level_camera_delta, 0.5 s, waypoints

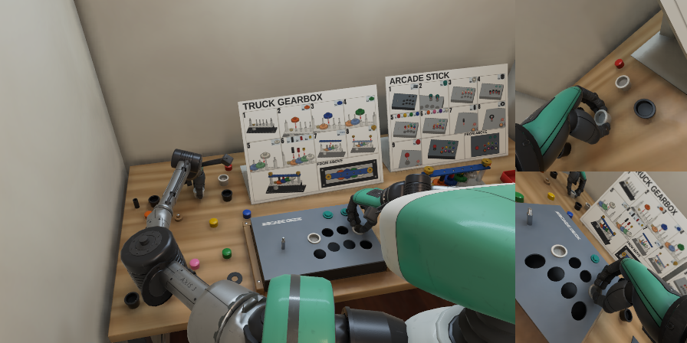R 242 720 666, -2 100 4, -51 -5 86, 11, tips 16 34 123, 24 60 125, 6 60 125, -10 40 66, -21 39 59. L -193 767 856, -1 100 -1, 17 -1 -99, 21, tips 16 -30 123, 24 -64 125, 5 -66 124, -10 -40 63, -21 -39 57. Base. Camera 789, -1 63 78, 100 2 0

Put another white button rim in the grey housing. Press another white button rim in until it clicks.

R500515499500500500502t500499501i500501501m500501501r500500500l500500500 L522469487500504500485t501482494i498510497m501511496r500500496l500499496 B500500500
